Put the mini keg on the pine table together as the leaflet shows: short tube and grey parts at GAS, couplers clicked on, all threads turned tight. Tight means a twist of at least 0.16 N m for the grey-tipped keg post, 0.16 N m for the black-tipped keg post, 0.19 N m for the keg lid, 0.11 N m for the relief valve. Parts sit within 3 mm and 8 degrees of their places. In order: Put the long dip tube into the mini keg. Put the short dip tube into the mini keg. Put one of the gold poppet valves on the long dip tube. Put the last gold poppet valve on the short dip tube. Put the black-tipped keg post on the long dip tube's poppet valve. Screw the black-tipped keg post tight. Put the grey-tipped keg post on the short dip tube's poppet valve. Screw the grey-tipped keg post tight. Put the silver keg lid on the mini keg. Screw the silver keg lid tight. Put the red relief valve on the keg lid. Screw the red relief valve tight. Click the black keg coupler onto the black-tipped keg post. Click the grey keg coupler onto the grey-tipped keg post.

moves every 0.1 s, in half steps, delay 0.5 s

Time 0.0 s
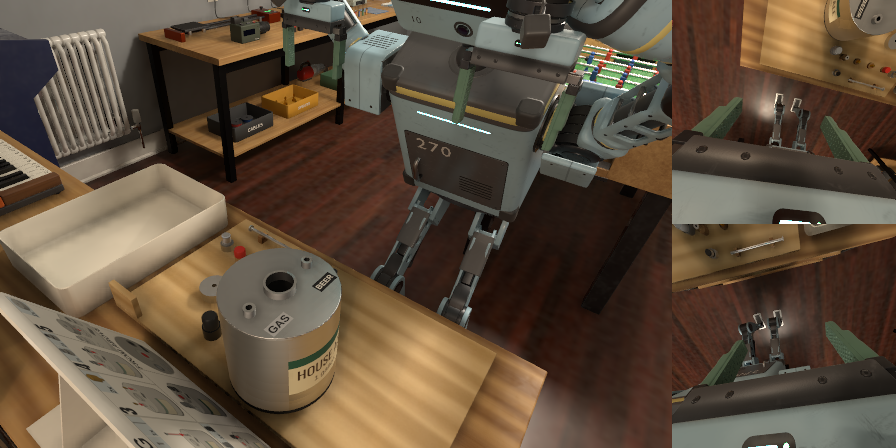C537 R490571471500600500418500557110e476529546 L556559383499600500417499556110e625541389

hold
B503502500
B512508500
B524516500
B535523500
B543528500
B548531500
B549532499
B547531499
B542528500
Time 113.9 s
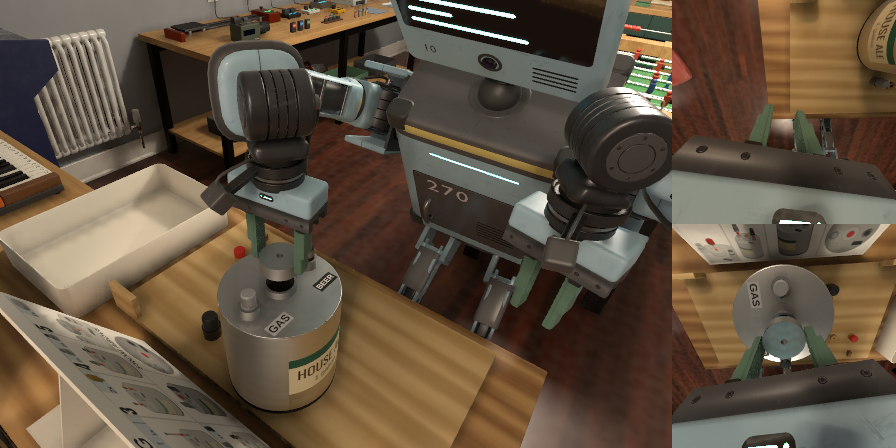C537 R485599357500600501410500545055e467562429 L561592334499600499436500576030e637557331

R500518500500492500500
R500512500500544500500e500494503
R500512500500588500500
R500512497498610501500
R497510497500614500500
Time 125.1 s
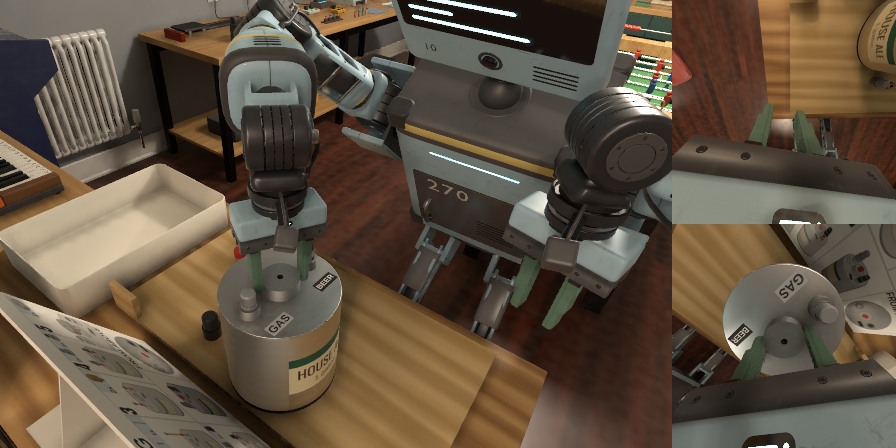C537 R485608356500600499409500458060e476544433 L561592334499600499436500576030e637556331

R498502501502410499500
R497502503502402499500
R500500500500400500500
R502500499500398500500
R502500499500398500500
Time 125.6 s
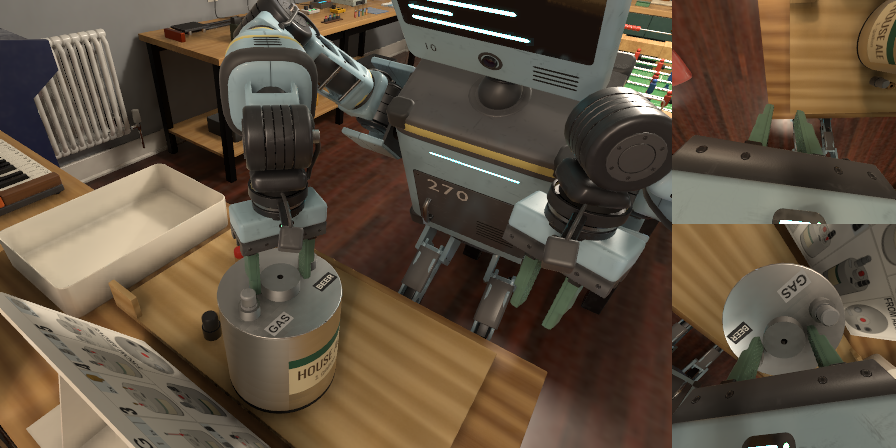C537 R485608356499600500419499441062e474547433 L561592334499600499436500576030e637556331

R500500500500400500500
R500500500500400500500e492514499
R500500500500400500500
R500500500500418500460
R500502500500458500460
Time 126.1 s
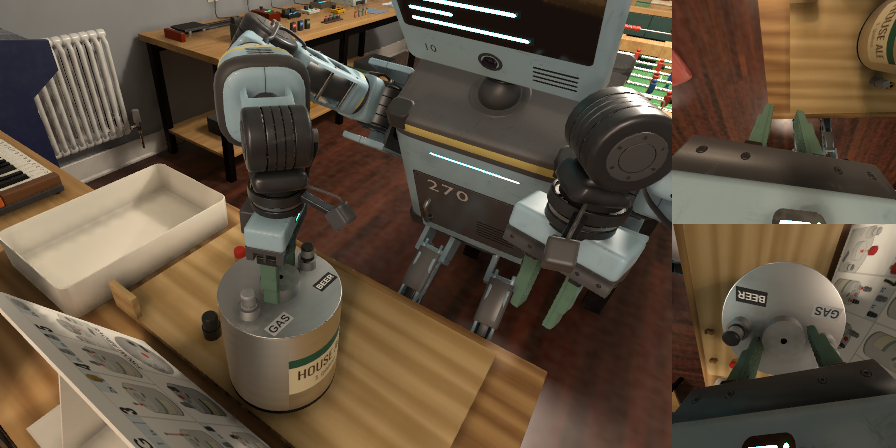C537 R485609356500600500499500400062e470553432 L561592334499600499436500576030e637557331

R500500500500488500460
R500500500500498500490
R500500500500514500490
R500500500500546500490
R500500500500572500500e508482504
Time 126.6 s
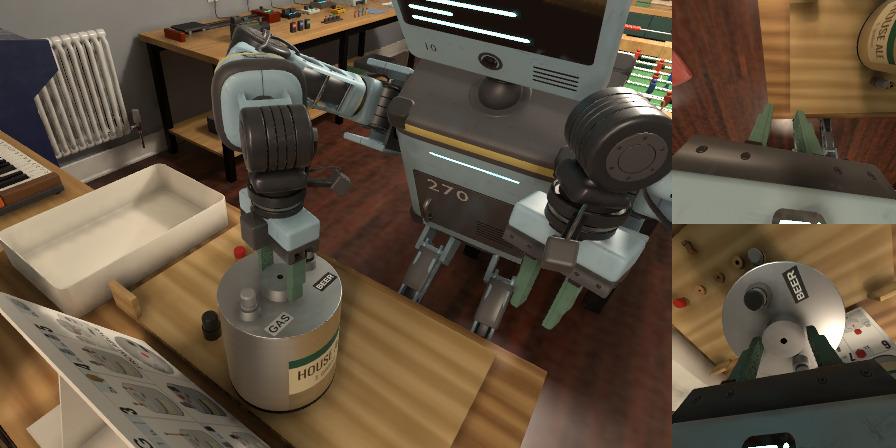C537 R484609357500600500567500426056e468557432 L561592334500600499436500576030e637556331

R500500500500580500500
R500500500500580500500
R500500500500578500500
R500500500500574500500
R500500500500562500500
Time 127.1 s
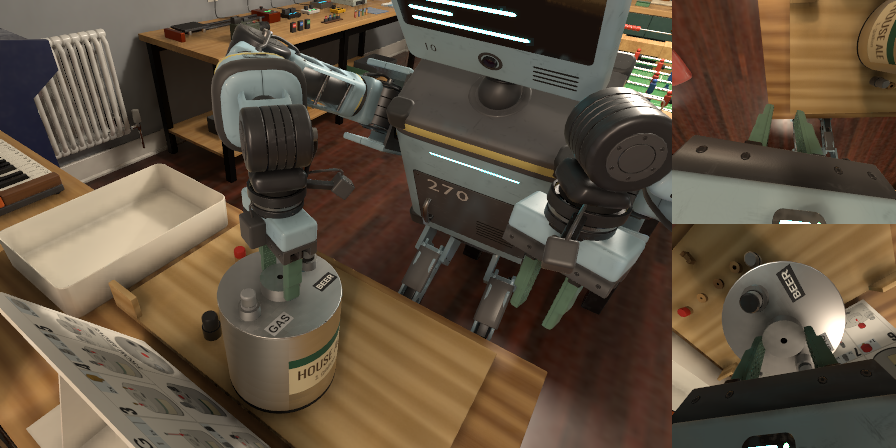C537 R484609357500600500543500410055e469555432 L561592334499600499436500576030e637556331

R500500500500550500500
R500500500500538500500
R502500499500524500500
R502500499500512500500
hold
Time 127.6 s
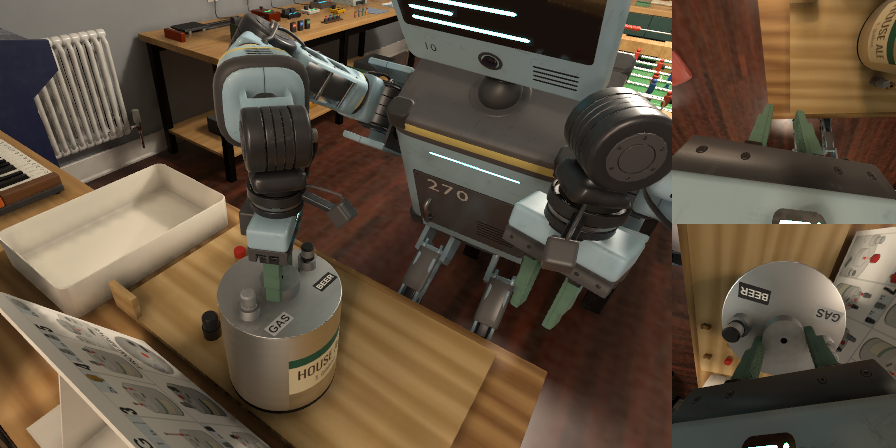C537 R484609357500600500477500403055e470552433 L561592334499600499436500576030e637556331

hold
R500500500500512500500
R500500500498526501500
R500500500498528501500
R502500499500524500500
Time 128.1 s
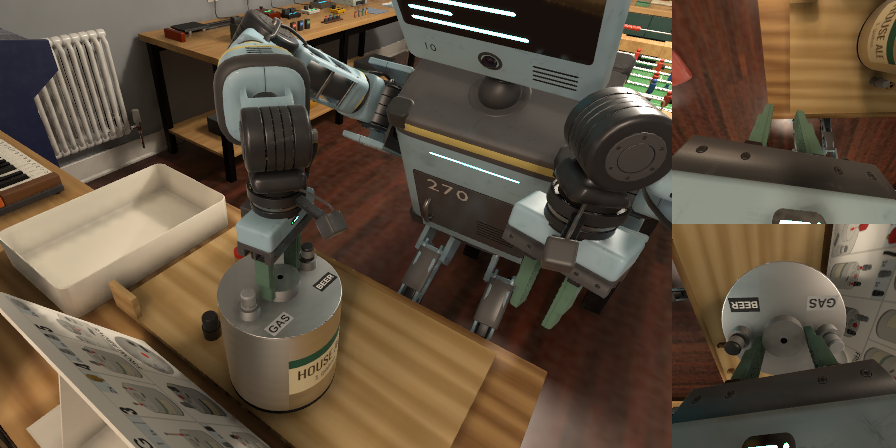C537 R484609357500600500458500409055e471551433 L561592334500600499436500576030e637556331

R502500499500518500500
R502500499498514501500
hold
hold
hold
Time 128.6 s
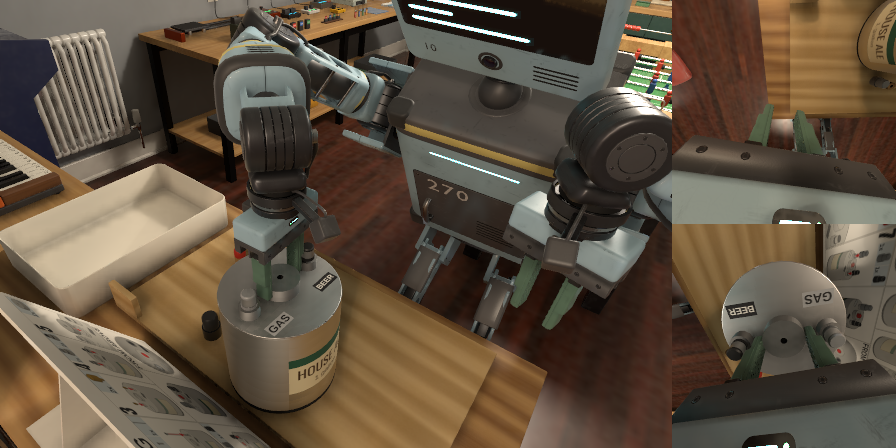C537 R484609357500600500443500418055e471550433 L561592334499600499436500576030e637556331

R500500500500502500510
R500500500500502500507
hold
hold
hold
hold
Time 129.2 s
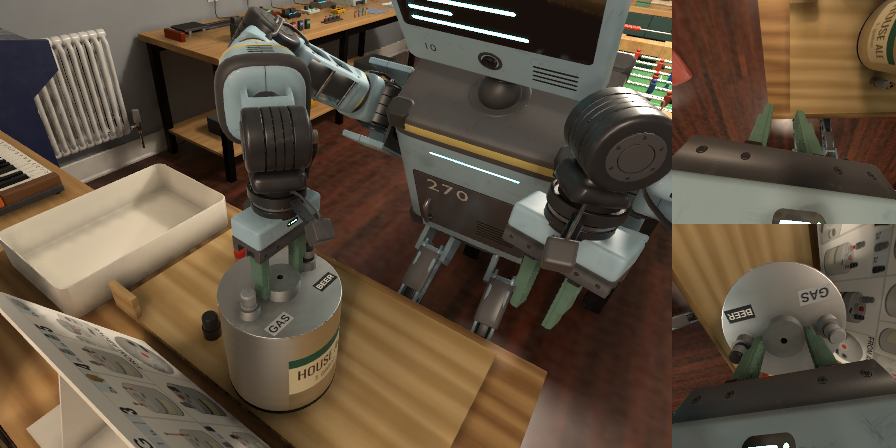C537 R484609357500600500439500421055e472550433 L561592334500600499436500576030e637556331

R500480500
R500460503498498501500
R491458518498486501500
R483470538500470500480
R470492564502448499500e452512558
R462508585500432500500e434534577
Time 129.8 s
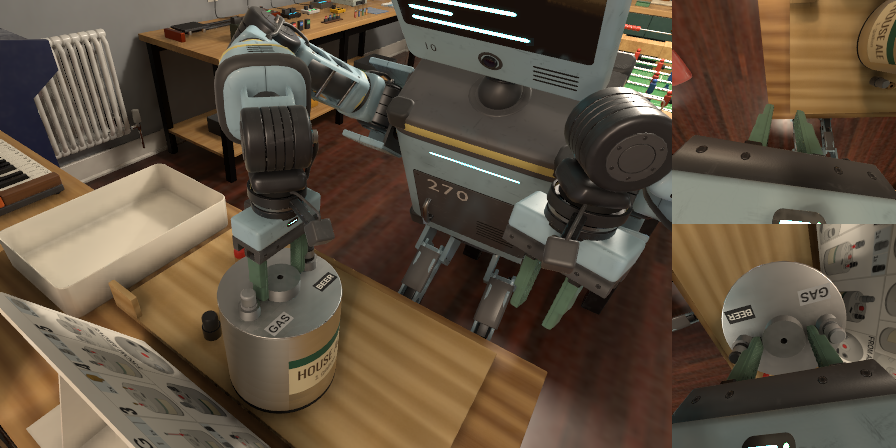C537 R484607357500600500438500421062e472550433 L561592334500600499436500576030e637556331

R455520596500426500500
R456524594500428500500
R460534589503432500500
R462544585503434500500
R462552579502432499500
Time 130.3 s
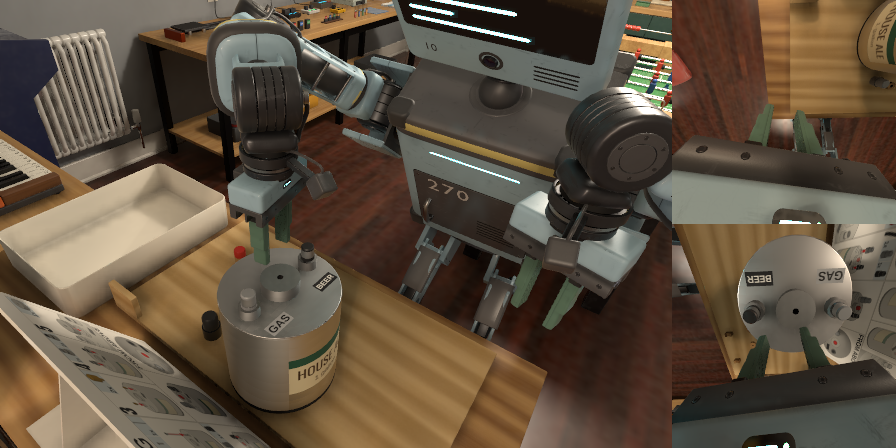C537 R479602369500600499470499405042e463551445 L561592334499600499436500576030e637556331

R464558575500426500500e474546577
R467564570500418500500e480548572
R469566568500412500500e486550570
R467572567503412500500e490548572
R468574564501416502500e496546566
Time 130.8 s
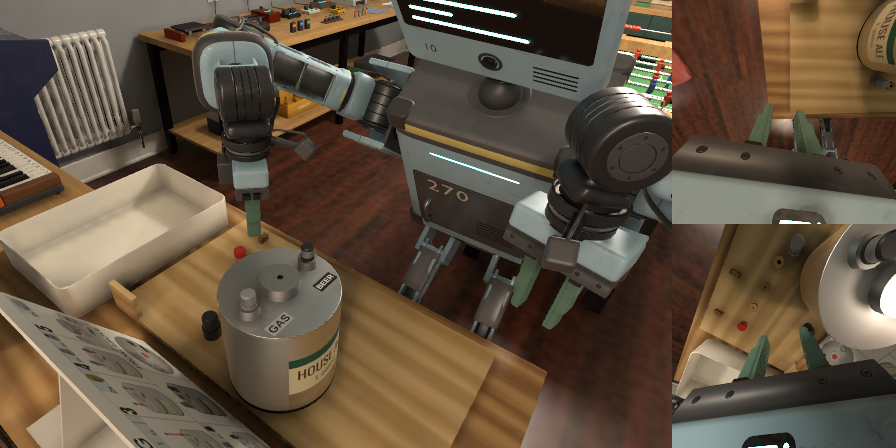C537 R468612393500600500533499406042e451562469 L561592334499600499436500576030e637557331

R471570559500424500500e500542562
R476562549500438500500
R484544534500456500500
R491528521500472500500
R495512510500486500500
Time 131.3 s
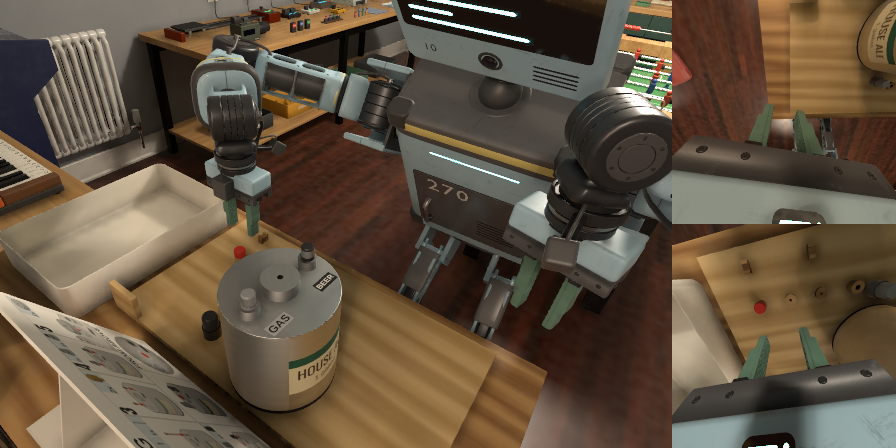C537 R459630412500600500590500457042e447575488 L561592334499600499436500576030e637556331

hold
hold
hold
hold
hold
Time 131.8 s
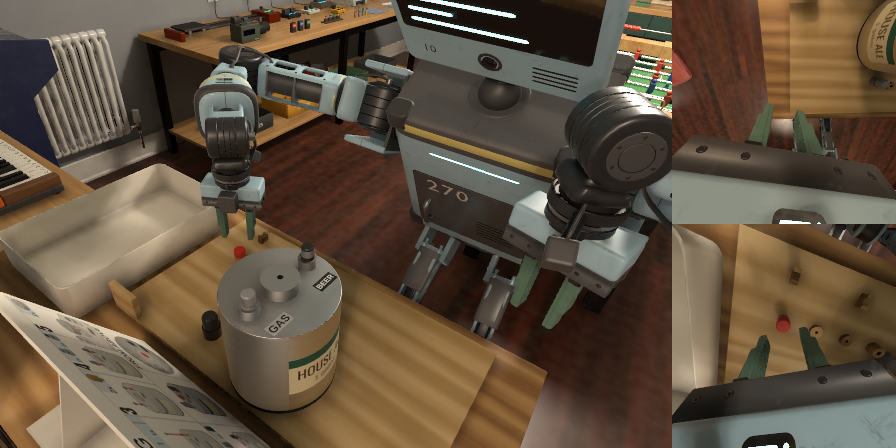C537 R455641421500600500600500493042e448581497 L561592334499600499436500576030e637557331

hold
R500516500
R499532498
R500538500
R502538499
R502534499
R499528498
R500514500
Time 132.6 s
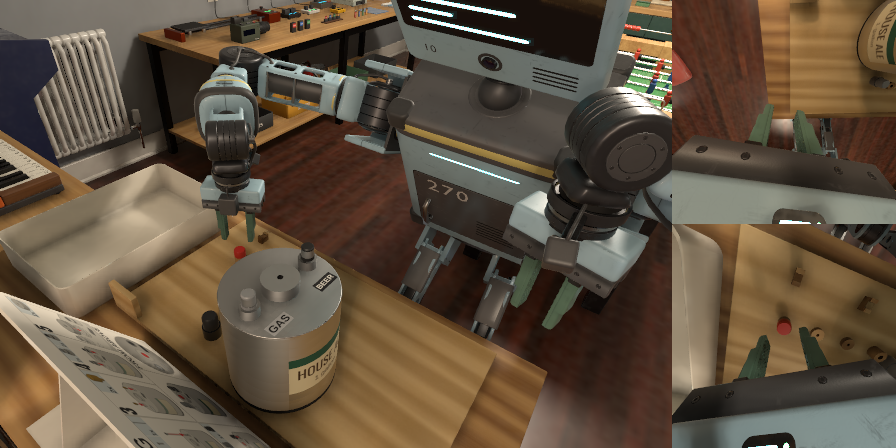C537 R455644421501600500600499493042e448582497 L561592334499600499436500576030e637557331

R500504500
R500500500
R500500500501500502460
R500500500501500502460
R500500500500500500466
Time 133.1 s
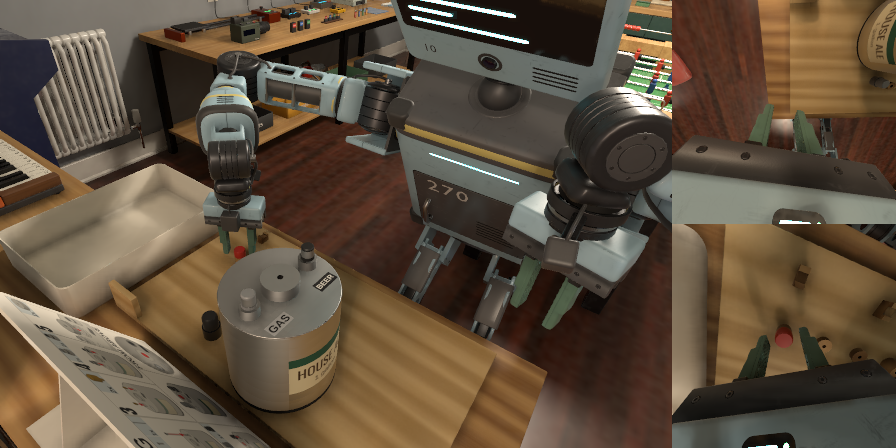C537 R455652421500600500600500493042e447585496 L561592334499600499436500576030e637557331

hold
hold
hold
R502478499500498500500
R503456495500490500500
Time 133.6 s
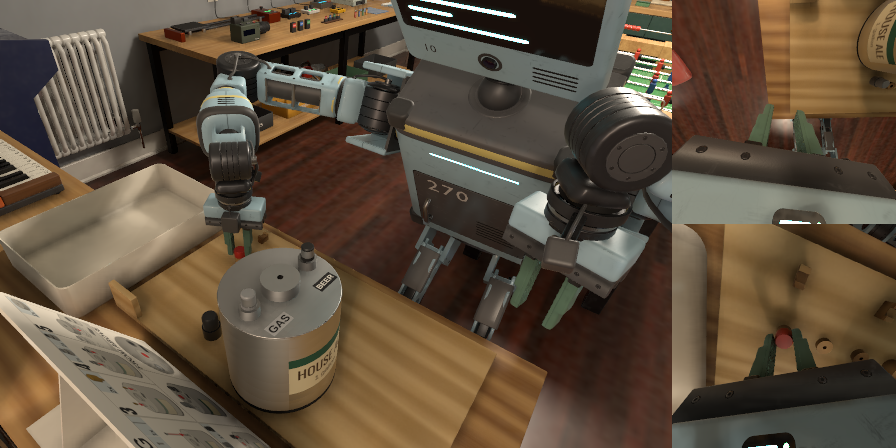C537 R455652421500600500600500492023e447584496 L561592334499600499436500576030e637557331

R509436479500462500500e499474480
R516424463501434502500e498460460
R523414452501416502500
R526414450501410502500
R526414444500408500500
R529420439502408499500e506458432
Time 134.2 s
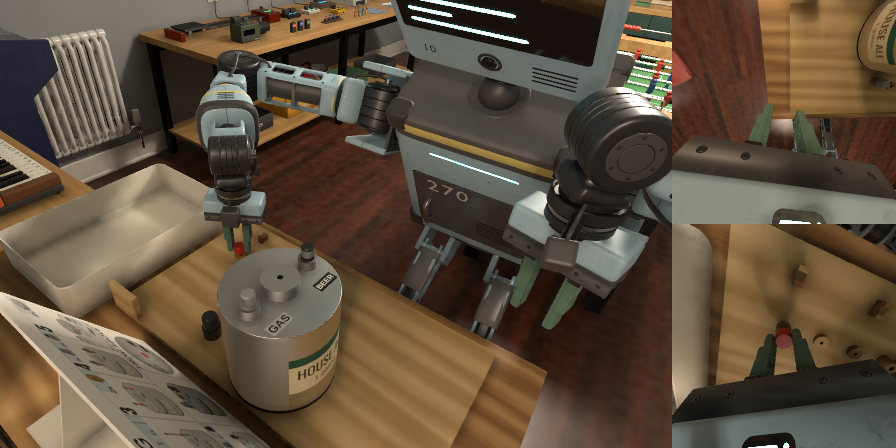C537 R456646420500600500600500499023e447582495 L561592334499600499436500576030e637556331

R530428433502410499500e511456426
R532436429500410500500
R535446426500408500500
R536454425500408500500
R538458418500408500500e527476414
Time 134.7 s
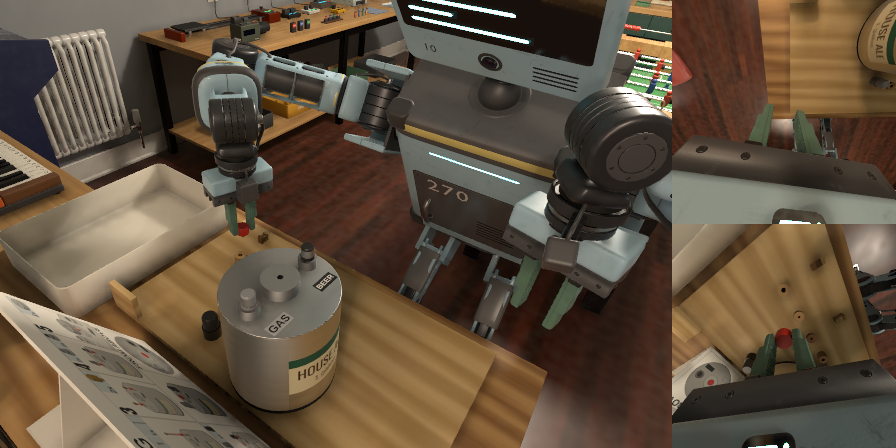C537 R462623406500600500571500571023e448571479 L561592334499600499436500576030e637557331

R540460414500406500500e535476411
R541460413498406501500
R541464413498408501500
R538468415500412500500
R535474426500420500500
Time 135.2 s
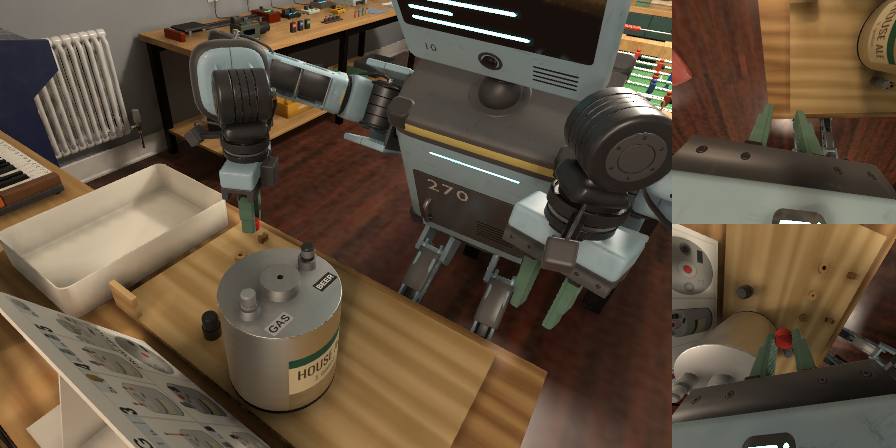C537 R471608386500600500494500600023e453563457 L561592334500600499436500576030e637556331

R524484448500444500500
R514496467498468501500
R506502485498488501500
hold
hold
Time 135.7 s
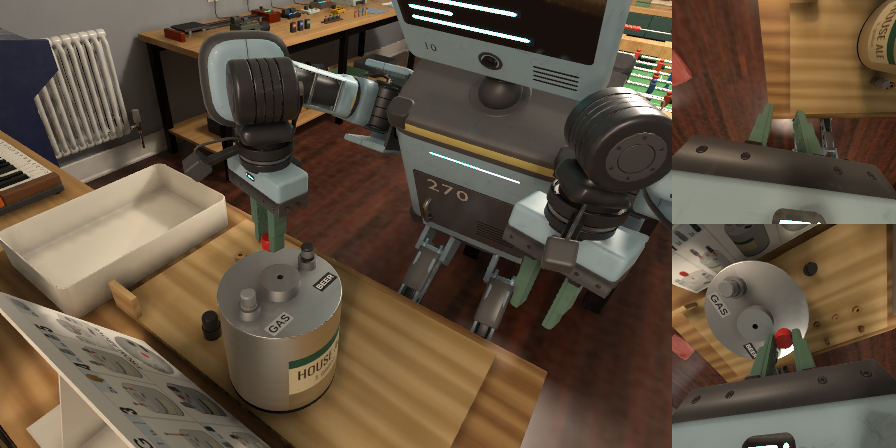C537 R482598363501600500422500563023e465561434 L561592334500600499436500576030e637556331

hold
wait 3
R500508500500470500500e498500501
R499518498500438500500e496508501
R499524498500426500500
R500526500500432500500
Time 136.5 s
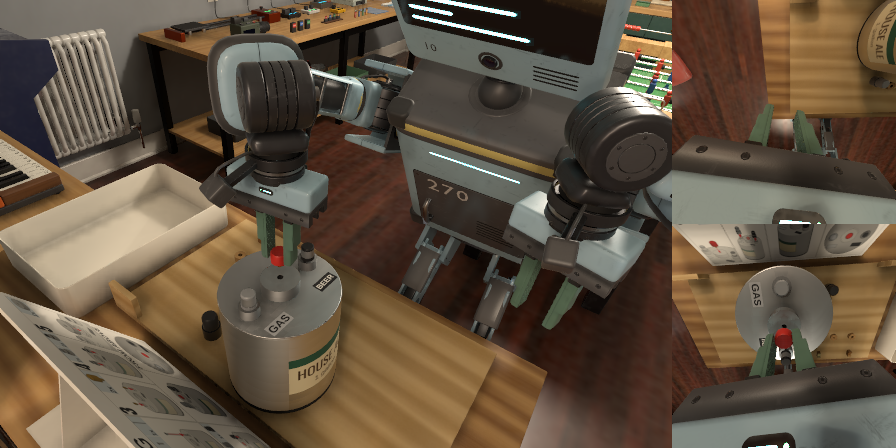C537 R485597357500600500411500545023e468561430 L561592334499600499436500576030e637556331

R500522500501458502500
R500518500501492502500
R500512500500544500500
R499510498499588498500
R499502498499608498500e503486503
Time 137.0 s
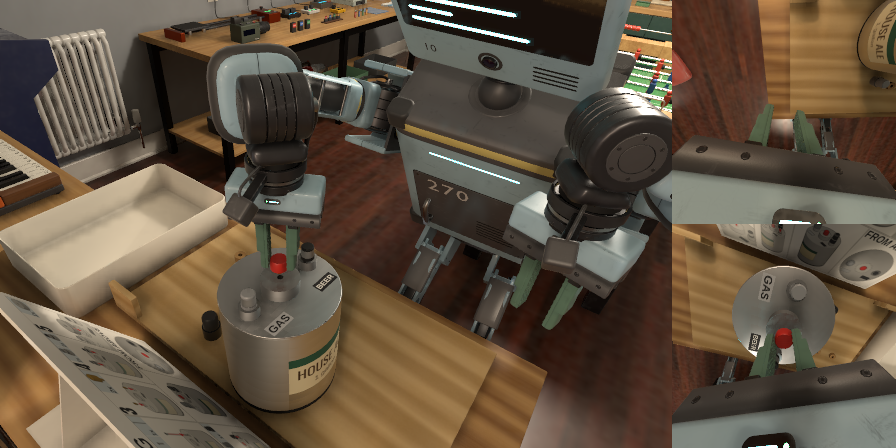C537 R484602357500600500400500499023e466564430 L561592334499600499436500576030e637556331

R499502498498612501500
R499502498498614501500
R499502498500614500500
R499502498500612500500
R499502498498610501500e504484505
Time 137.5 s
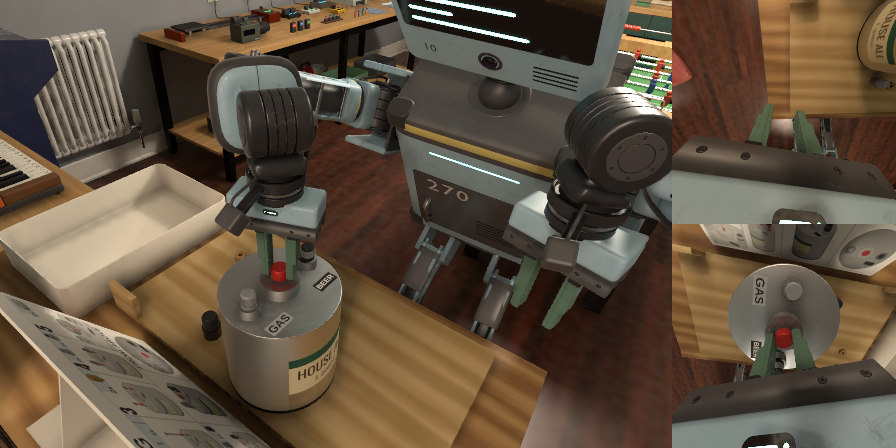C537 R484604357500600500410500543023e466564430 L561592334499600499436500576030e637556331

R499502498498612501500
R499502498498614501500
R499502498498612501500e505484503
R499502498498612501500
R499502498498612501500
